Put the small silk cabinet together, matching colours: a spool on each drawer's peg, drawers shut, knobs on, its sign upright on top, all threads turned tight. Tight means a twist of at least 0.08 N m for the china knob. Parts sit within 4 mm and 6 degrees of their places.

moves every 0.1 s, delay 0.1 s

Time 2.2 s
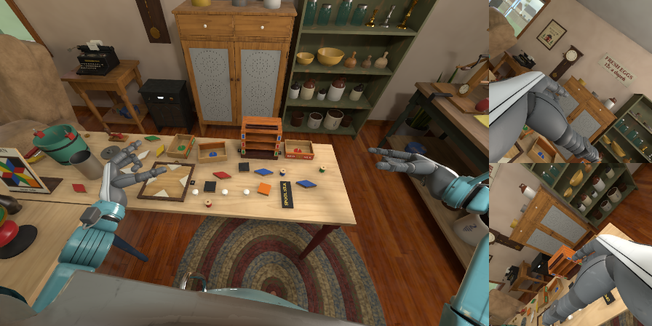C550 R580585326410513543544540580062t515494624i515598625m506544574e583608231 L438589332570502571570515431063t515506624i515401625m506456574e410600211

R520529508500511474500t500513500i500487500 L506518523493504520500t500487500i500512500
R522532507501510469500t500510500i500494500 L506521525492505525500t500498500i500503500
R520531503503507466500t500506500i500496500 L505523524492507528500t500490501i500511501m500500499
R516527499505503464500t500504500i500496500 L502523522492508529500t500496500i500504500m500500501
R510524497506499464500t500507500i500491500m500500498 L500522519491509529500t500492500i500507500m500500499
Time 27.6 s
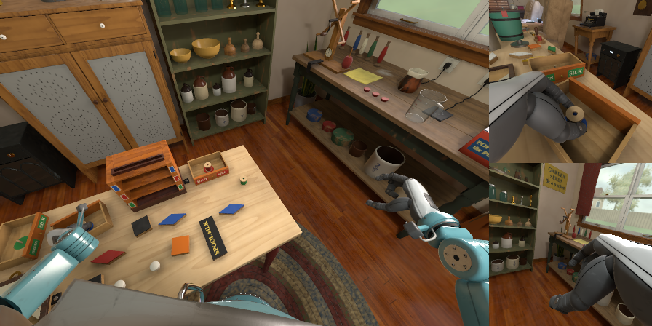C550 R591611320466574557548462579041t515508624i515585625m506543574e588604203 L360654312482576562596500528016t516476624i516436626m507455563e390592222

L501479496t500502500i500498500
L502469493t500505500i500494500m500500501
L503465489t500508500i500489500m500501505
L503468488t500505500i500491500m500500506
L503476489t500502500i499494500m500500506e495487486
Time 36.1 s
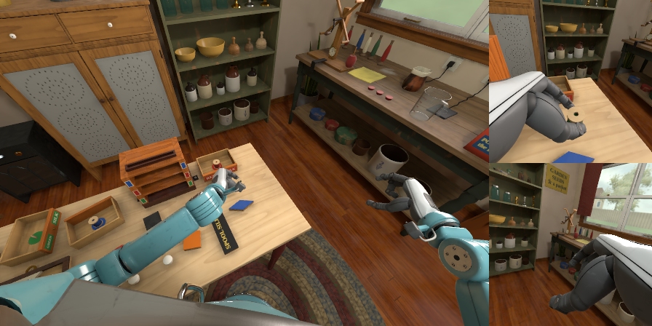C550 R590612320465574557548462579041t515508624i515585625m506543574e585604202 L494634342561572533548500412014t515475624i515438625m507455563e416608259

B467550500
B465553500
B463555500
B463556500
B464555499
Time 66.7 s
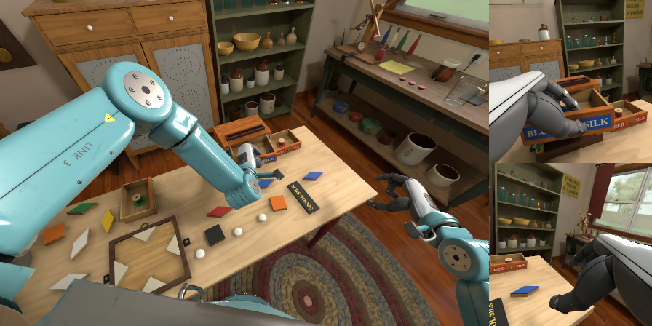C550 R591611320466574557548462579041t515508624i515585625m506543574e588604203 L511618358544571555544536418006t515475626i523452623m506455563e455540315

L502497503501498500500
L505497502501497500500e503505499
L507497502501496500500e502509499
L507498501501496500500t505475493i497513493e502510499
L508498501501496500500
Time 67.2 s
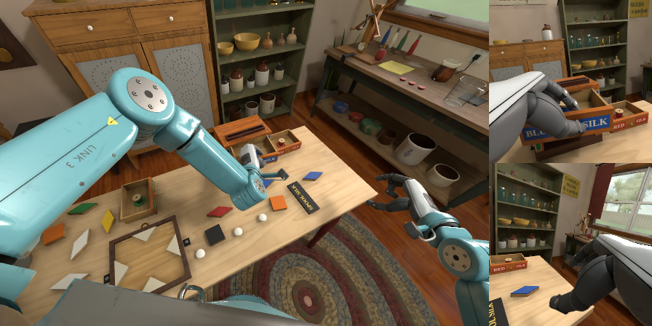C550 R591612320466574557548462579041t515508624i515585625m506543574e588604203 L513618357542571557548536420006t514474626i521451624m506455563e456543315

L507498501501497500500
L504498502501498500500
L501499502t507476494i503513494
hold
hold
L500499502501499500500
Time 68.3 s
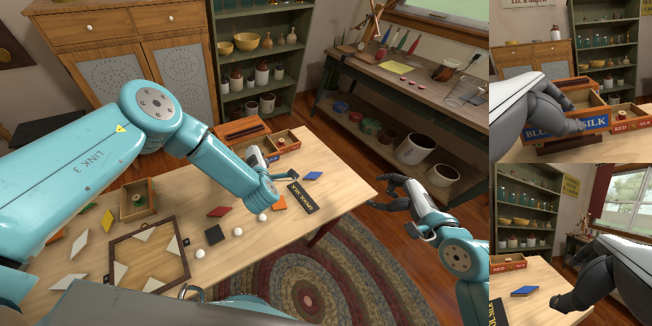C550 R591611320466574557548462579041t515508624i515585625m506543574e588604203 L515617356536571561555536425004t515471626i517449624m506455563e458547314

L497499506t505479494i503515493
L497499508t505479494
L497499510i503516492
L500500500
L501501499501499500500
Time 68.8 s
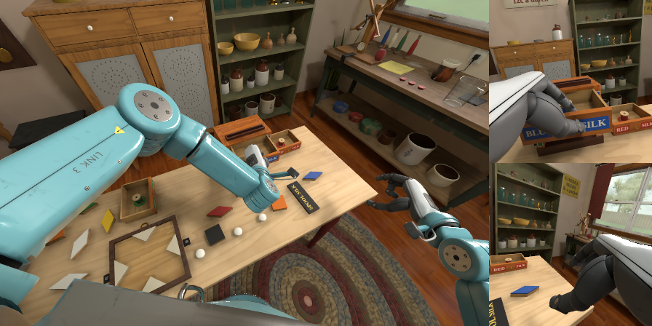C550 R591611320466574558548461579041t515508624i515585625m506543574e588604204 L514617358536571560555536425006t514473626i518451623m506455563e457548315

Li502513493
Lt504479494i502516492
hold
Li503515493
L500498501500499499500
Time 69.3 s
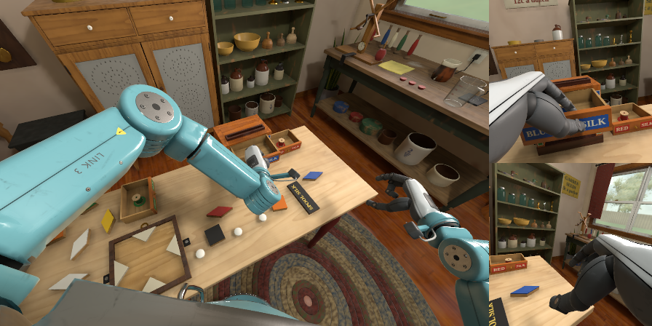C550 R591611320466574557548462579041t515508624i515585625m506543574e588604203 L515618356536571561555536425005t515472626i517449624m506455563e458548314

L501498500498499498500
L501499499496500498500
L501499498496500498500t503482496i502513494
L501499497497500499500t502486497i501508497m500500499
Lt501488497i501506497
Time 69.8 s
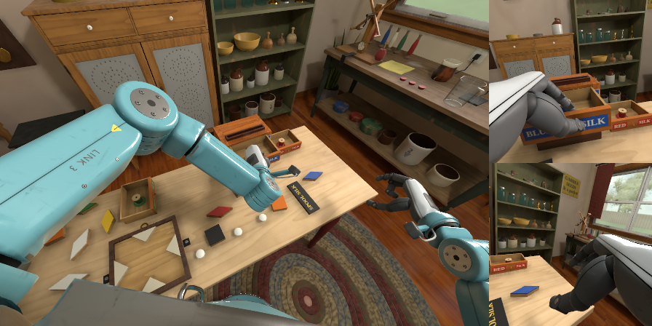C550 R591611320466574557548462579041t515508624i515585625m506543574e588604203 L515617356538573557557530423004t515470626i517448624m506455563e456547314

hold
Li501507497
hold
L500500500499500501500
L500500500496500502500i501507498m500500501
L501499501494500503500t501491498
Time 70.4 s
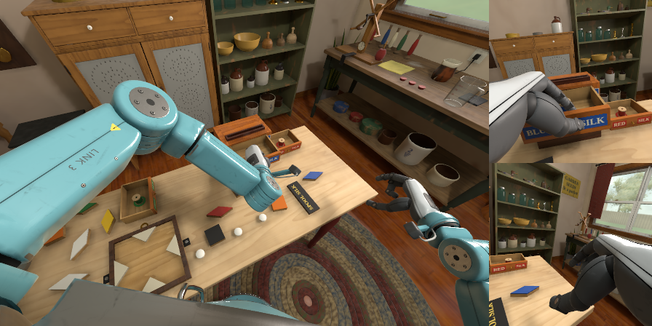C550 R591611320466574557548462579041t515508624i515585625m506543574e588604203 L515618355537574556556530423003t514468625i516446625m506455562e456546314

L501499501495500503500m500500502
L500499502497500502500
L499500503
L498500505i501507497
L497500506m500501501
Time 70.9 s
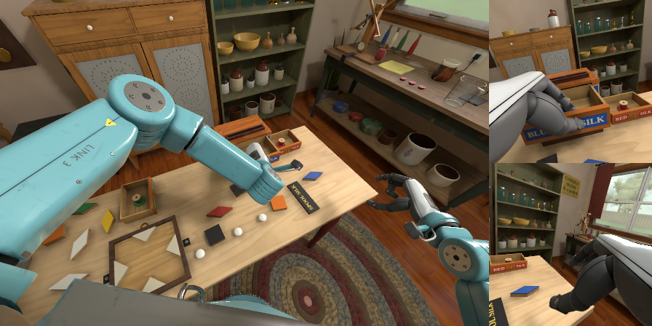C550 R591611320466574557548462579041t515508624i515585625m506543574e588604203 L515618356535579551555526421003t515468625i516446625m506455564e455545315

L497500506
L497500505
L497500505
L497500506
L498500506501500500500
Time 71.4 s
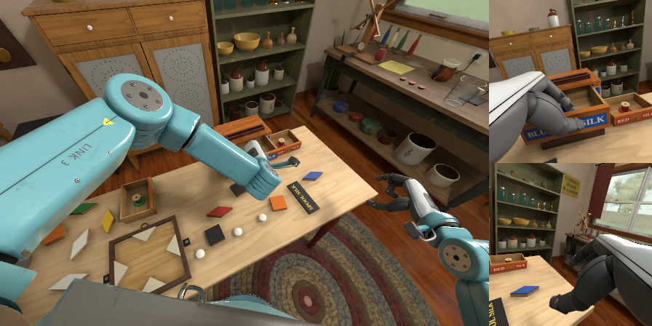C550 R591611320466574557548462579041t515508624i515585625m506543574e588604203 L514618359535579551555527421002t515468625i516446625m506456565e454544315

L498500505502501500500
L497500505503502499500
L497500505503502499500
L498500504502502500500
hold
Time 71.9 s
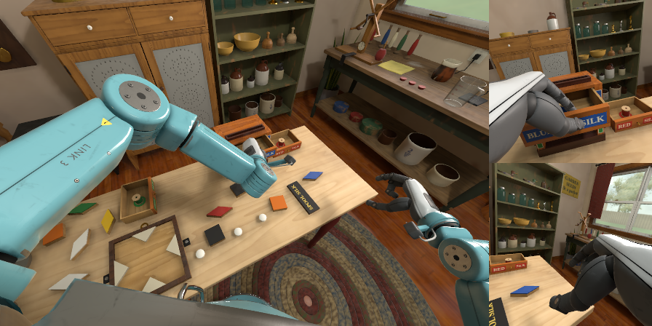C550 R591611320466574557548462579041t515508624i515585625m506543574e588604203 L513618362537577553553529421002t515468625i516446625m506456565e453545315

hold
hold
hold
L498500504503499500500
L496501509506498500500
L495501511507498500500
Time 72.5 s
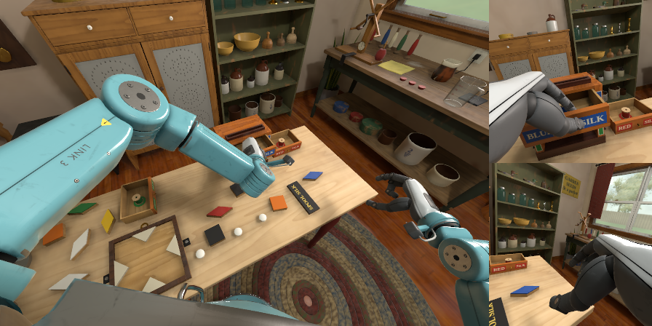C550 R591611320466574557548462579041t515508624i515585625m506543574e588604203 L512618364536575555553531422002t515468625i516446625m506456565e453546315

L495500510507498500500
L497500506505498500500
hold
hold
hold
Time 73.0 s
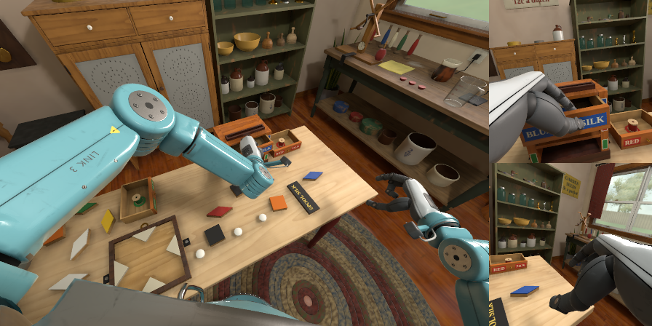C550 R591611320466574557548462579041t515508624i515585625m506543574e588604203 L511618368535570562556538426002t515468625i516445625m506456565e454548315

hold
hold
L499499499
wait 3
Lt500496499i501504499
L499500501t500499500i500500501
Lt500501500i500499500
L499498501500500501500t500502500i500499499
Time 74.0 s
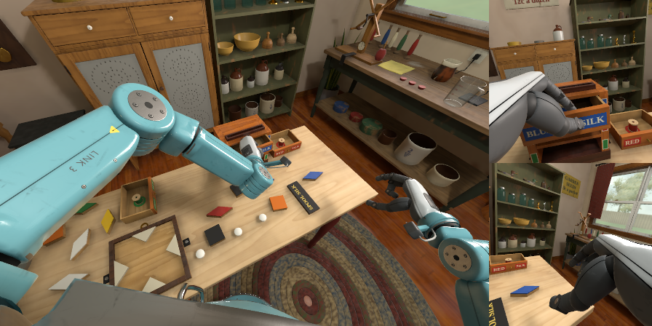C550 R591611320466574557548462579041t515508624i515585625m506543574e588604203 L510618368535570562556538426004t515468625i516444626m506456565e454548315

L501490498500500502500t500502500i500498499
L502482494500499505500t500503500i499497500
L501487488500496513500t500504499i499493500m500500502
L501498483501494521500t500501499m500499504e518508495
L501505481501492526500m500500504e519524492
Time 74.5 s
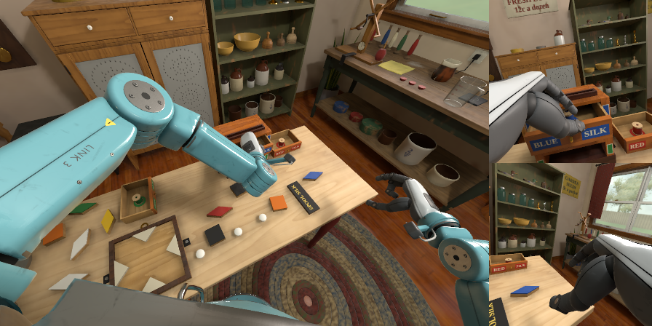C550 R591611320466574557548462579041t515508624i515585625m506543574e588604203 L510613364523574563553545428010t515473625i516439625m506456566e458545314

L499507480501491528500t501498500m500499504e519531489
L499508483501492526500m500500502e519530487
L500511487500493523500t500499500m500500502e519530485
L501517494500495519500m500500502e517529484
L500519501501496514500e515527484
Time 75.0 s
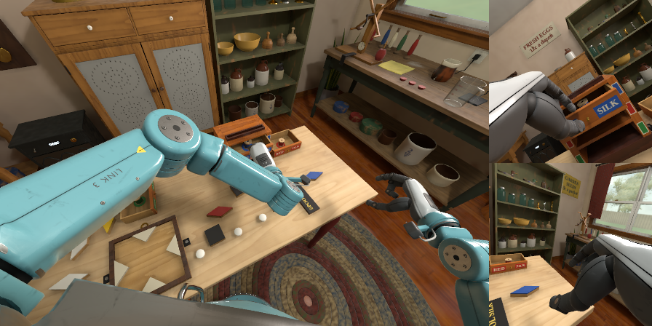C550 R591612320466574557548462579041t515508624i515585625m506543574e588604203 L508618356479574564536566435010t515471625i515436625m506456571e468561307

L496514510501498508500m500500502e506519490
R500500500 L492507518500499504500
L489503523m500501501
L489501523m500501501
L491500518
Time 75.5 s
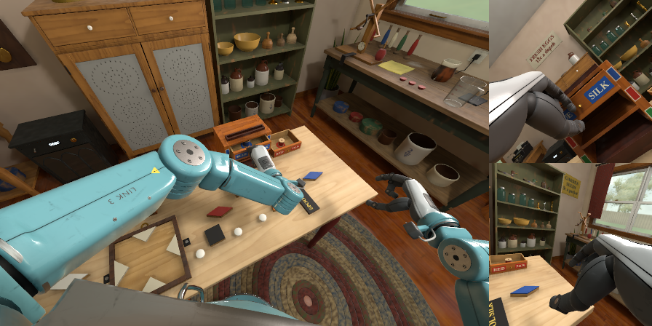C550 R591612320466574557548462579041t515508624i515585625m506543574e588604203 L505623364469571563530571436010t515471625i515437625m507456573e468566305

L494500513
L496500509
L496499507i499499501
hold
L499500502i499498501
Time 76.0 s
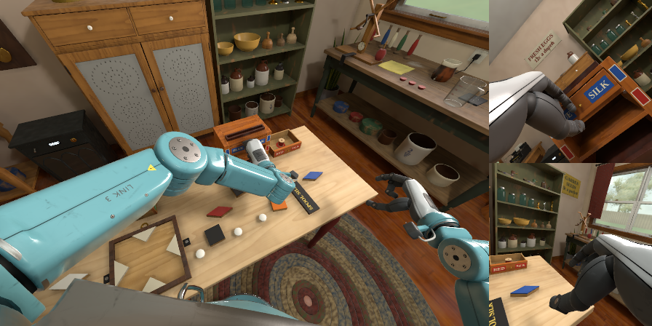C550 R591612320466574557548462579041t515508624i515585625m506543574e588604203 L502623369469571564530571436009t515471625i515437625m507457574e467565306

hold
hold
L506496489t500502500i500496500
L511492477499499499500t500507500i500489500
L513491470495495491500t500512500i500487500e499497502
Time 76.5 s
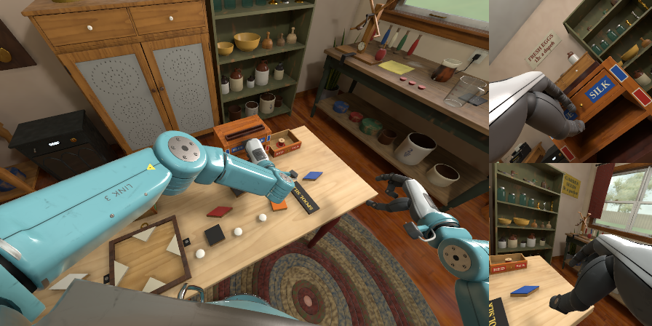C550 R591612320466574557548462579041t515508624i515585625m506543574e588604203 L503622366469571563531570436012t515472625i515434626m507456574e467564306

L511493470490490483500i500491500e494499503
L506497476486486476500
L502500481484483471500t500502500
L500500483483481469500
L499500483483479470500e480493509
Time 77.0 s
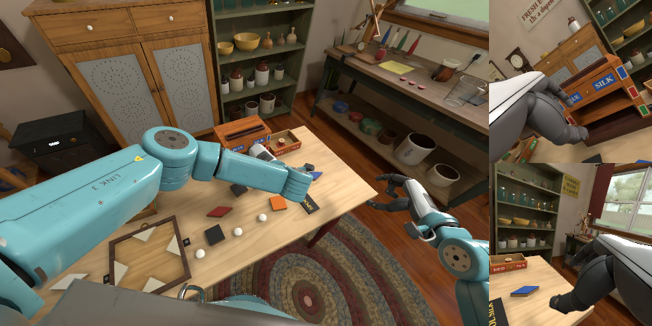C550 R591612320466574557548462579041t515508624i515585625m506543574e588604203 L508620352490591541567537435028t515483625i515424626m507456574e460564309

L498500483483478471500e480484511
L498500484482478471500e475484511
L495500488481479471500
L492500492481479471500
L490500495481478471500
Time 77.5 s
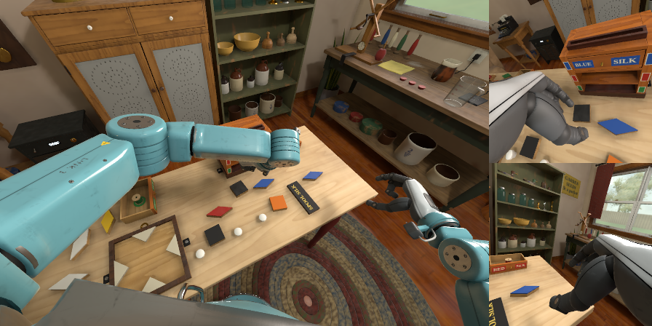C550 R591612320465574557548462579041t515508624i515585625m506543574e588604203 L508620343530594514591476466028t515483625i515424626m507456574e445561313

L490500497482478472500
L489500497482478472500
L489499496482477472500
L488498495482476473500
L488498495483476474500
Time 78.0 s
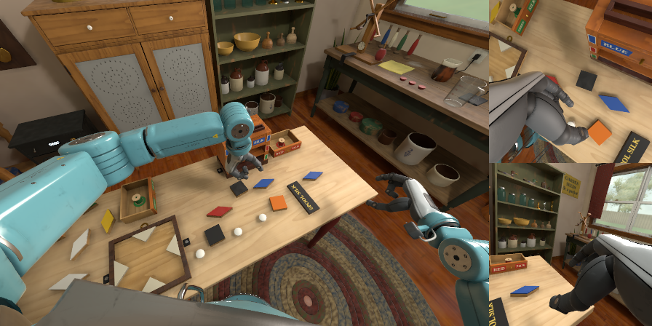C550 R591611320465574557548462579041t515508624i515585625m506543574e588604203 L504618341571570508569429518028t515483625i515424626m507456574e423570308

L488498495483475474500
L488498494482474474500
L488498494481474476500
L489499494480475477500
L489499494480474477500
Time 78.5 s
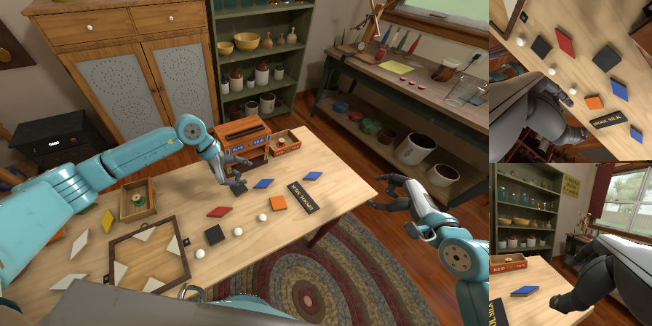C550 R591611320465574557548462579041t515508624i515585625m506543574e588604203 L498616339588539528513424563028t515483625i515424626m507456574e405580294

L488498494479473478500
L487497494478474479500
L487497495478474480500
L486497496477474481500
L486495496476474481500
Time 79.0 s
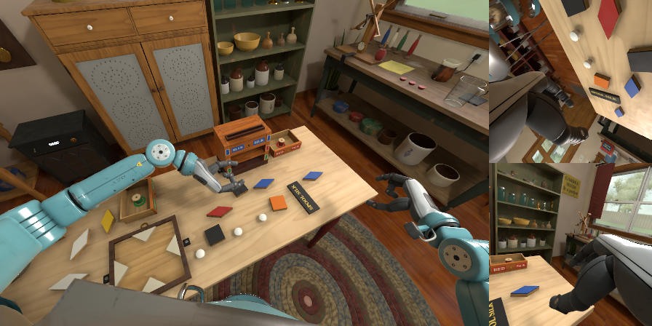C550 R591611320465574557548462579041t515508624i515585625m506543574e588604203 L491614337578524558453460579028t515483625i515424626m507456574e394587277

L486495497476474481500
L485494499476474481500
L483494501475475482500
L481494504475475482500
L481493506474475482500
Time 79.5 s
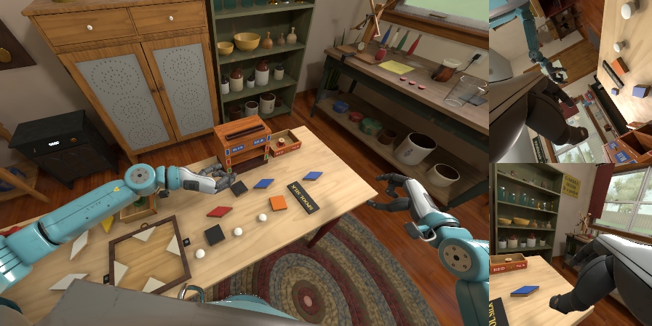C550 R591611320465574557548462579041t515508624i515585625m506543574e588604203 L482611338554533577416515552028t515483625i515424626m507456574e387588263

L480493508474476481500
L479493510475476481500
L477494510475476480500
L476494511475477480500
L475495512474478479500
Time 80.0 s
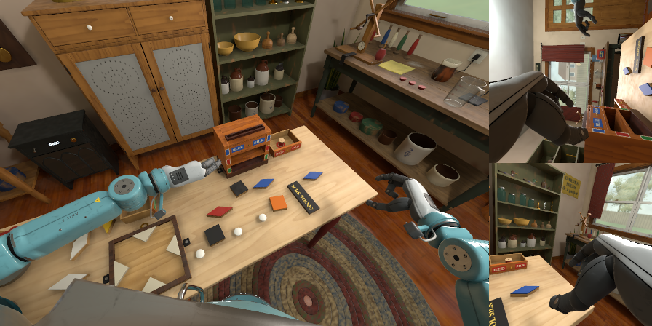C550 R591611320466574557548462579041t515508624i515585625m506543574e588604203 L470609342535556575418557496028t515483625i515424626m507456574e380582258

L476496515475477478500
L477500517476477478500
L477502519477477477500
L476503520478477476500
L476504520478478476500e500499504
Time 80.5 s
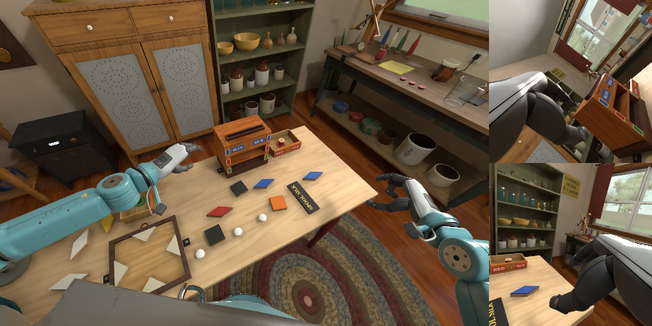C550 R591612320466574557548462579041t515508624i515585625m506543574e588604203 L457609350533573559459568439028t515483625i515424626m507456574e379580258

L475504519478479475500e499496506
L476504517480480476500
L478504515482482478500
L483504511486486483500
L488502508491490488500
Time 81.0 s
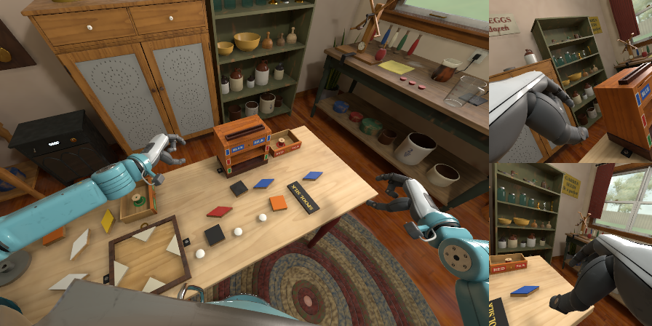C550 R591611320466574557548462579041t515508624i515585625m506543574e588604203 L445611359547576546512546412028t515483625i515423626m507456574e378578261

L494501504495495494500
hold
L499500500500500500500
hold
L500500500
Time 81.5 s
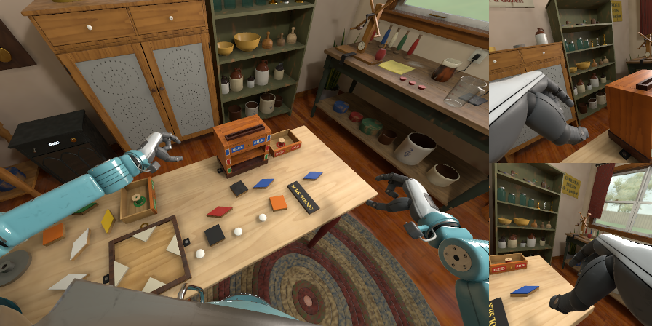C550 R591611320466574557548462579041t515508624i515585625m506543574e588604203 L443612360550574544521538410028t515483625i515424626m507456574e378578261

hold
B501496504
B504488510
B507479517
B510471523
B513463529
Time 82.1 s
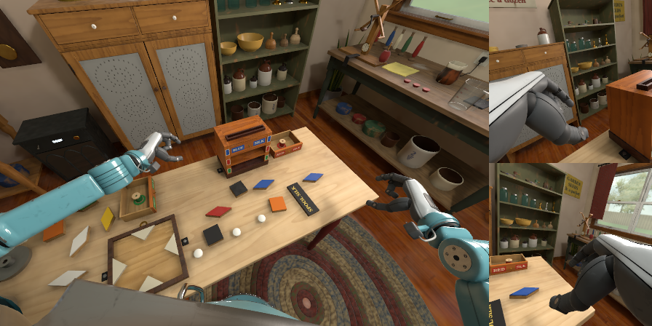C550 R591611320466574557548462579041t515508624i515585625m506543574e591604204 L443612360550574544521539410028t515483625i515424626m507456574e380578260

B516456535
B518451541
B520446545
B522441548
B524438551
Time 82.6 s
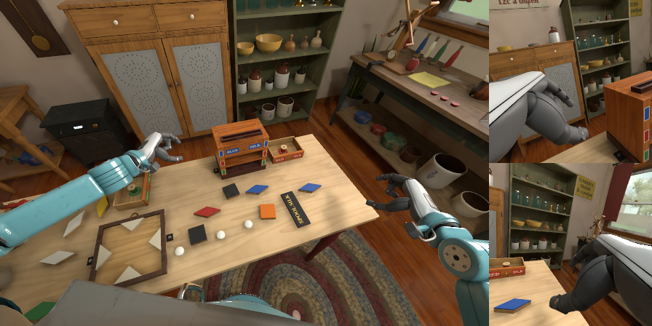C550 R591611320466574557548462579041t515508624i515585625m506543574e592604206 L443612360550574544521539410028t515483625i515423626m507456574e382578259

B525437553
B525436553
B524436553
B524437552
B523439550
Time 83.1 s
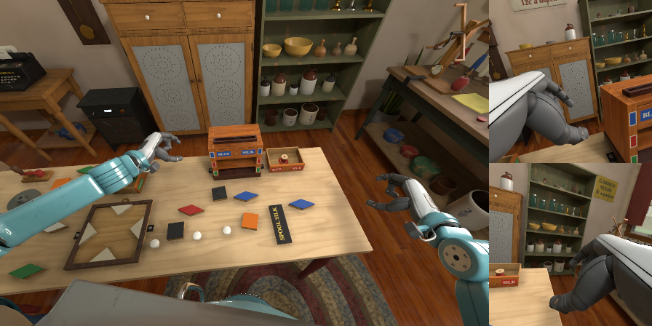C550 R591611320466574557548462579041t515508624i515585625m506543574e592604206 L443611360550574544521539410028t515483625i515424626m507456574e381578259

B522442547
B520447544
B517453539
B515459534
B512466528
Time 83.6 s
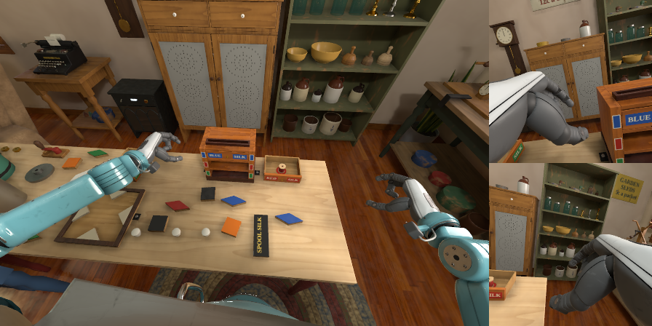C550 R591612320465574557548462579041t515508624i515585625m506543574e590604205 L443611360550574544521539410028t515483625i515424626m507456574e380578260

B509473522
B506481515
B504490509
hold
hold
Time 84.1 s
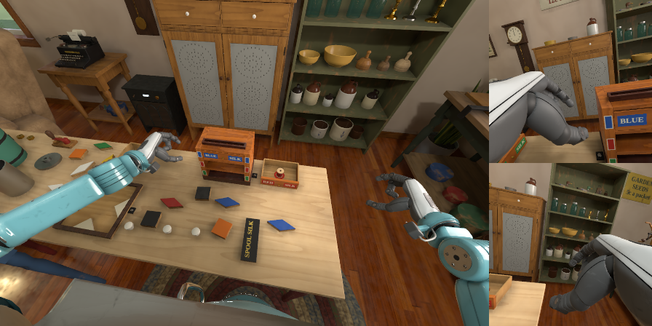C550 R590612320465574557548462579041t515508624i515585625m506543574e588604203 L443611360550575544521539410028t515483625i515424626m507456574e378578261

hold
hold
hold
hold
hold
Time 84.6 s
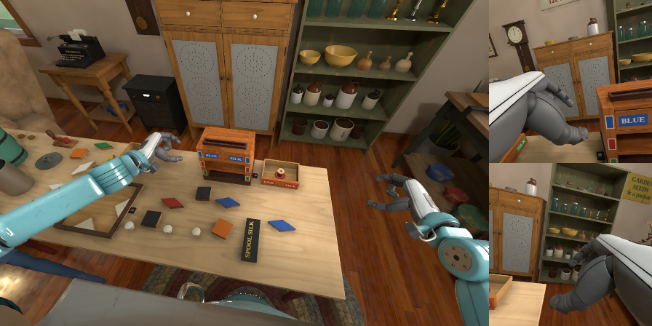C550 R591611320466574557548462579041t515508624i515585625m506543574e588604203 L443612360550574544521539410028t515483625i515424626m507456574e378578261

L491502502499494499500
L481505505499488498500
L471508509498482497500
L463511511497476496500
L457515513497472495500e517523493
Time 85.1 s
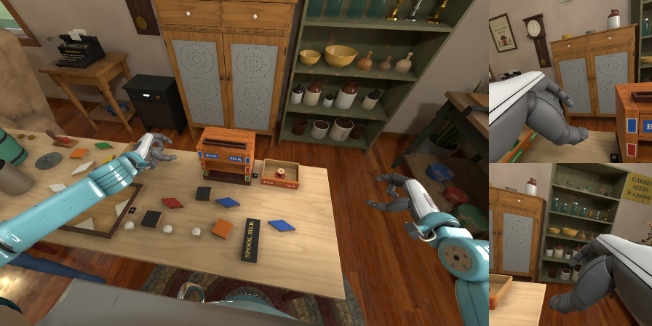C550 R591611320466574557548462579041t515508624i515585625m506543574e588604203 L431615364541574553544534417028t515483625i515423626m507456574e382584258

L454519514497470495500e521524497
L453522514497469495500e525524503
L454525515497469495500e528523508
L454528515497469495500e531521514
L454531515497470495500e533518520
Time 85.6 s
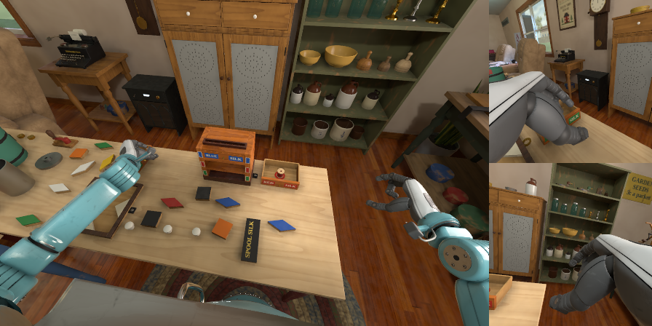C550 R591612320466574557548462579041t515508624i515585625m506543574e588604203 L406627372516574565584524452028t515483625i515423626m507456574e395596260

L458532515497472496500e532513525
L463531513497475496500e529507528
L472525510498481497500e523502525
L481517507499487498500e516499520
L490508504499493500500e509499512
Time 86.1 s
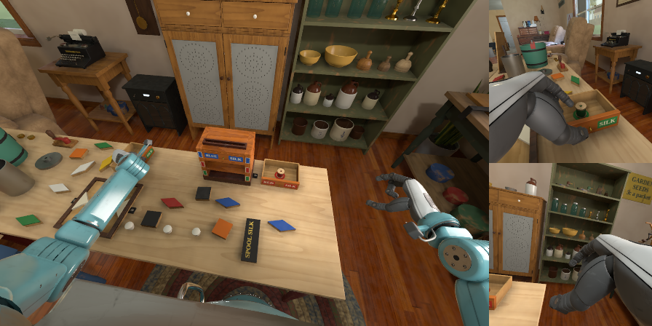C550 R591612320466574557548462579041t515508624i515585625m506543574e588604203 L388641378496577564598516487028t515483625i515423626m507456574e407599272

hold
L500500501
hold
L500501501t500496500i500504500
L500505504t500494500i500506500
L500510508i500506500
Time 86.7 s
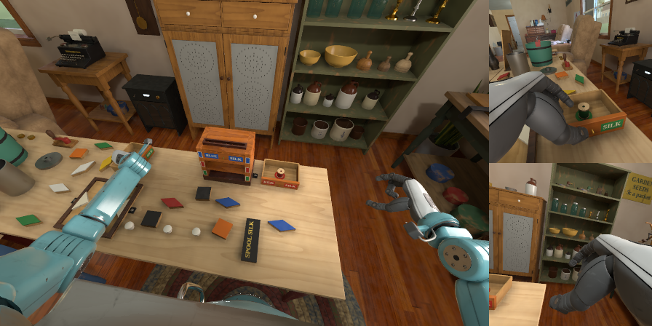C550 R591612320466574557548462579041t515508624i515585625m506543574e588604203 L387642378494577563598517489025t515481625i515425626m507456574e409599274

L500515512t500495500i500506500
L499517514501500499500t500495500i500506500
L499515513t500495500i500506500
L499512511500500500500t500495500i500506500
L499510509t500495500i500506500
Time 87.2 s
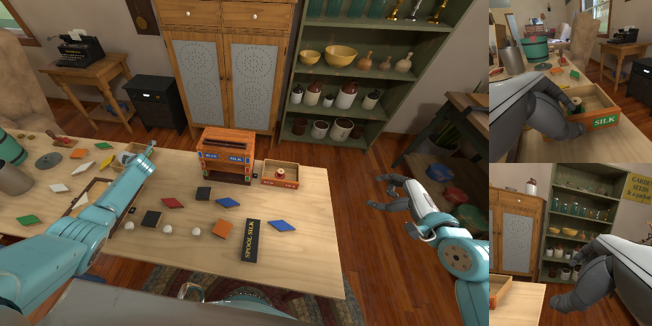C550 R591612320466574557548462579041t515508624i515585625m506543574e588604203 L386649385495577564598516489013t515473625i515435626m507457574e415596283

L500508507t500495500i501507500
Lt500495500i501507500
Lt500495500i501507500
L500500500t500495500i500502500
Lt500494500i500500499
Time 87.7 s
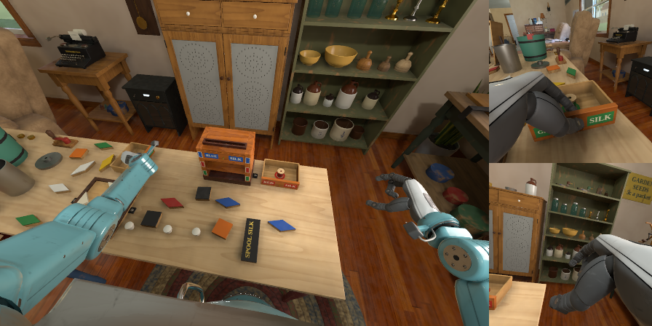C550 R591612320466574557548462579041t515508624i515585625m506543574e588604203 L386652387494577564598516489002t515466625i516443626m507457574e417594286

Lt500494498i501509497
Lt501489496i503516495m500500497
Lt502485494i504522492
Lt501484493i503519492m500500497
L500498500t501482493i503519492m500500497
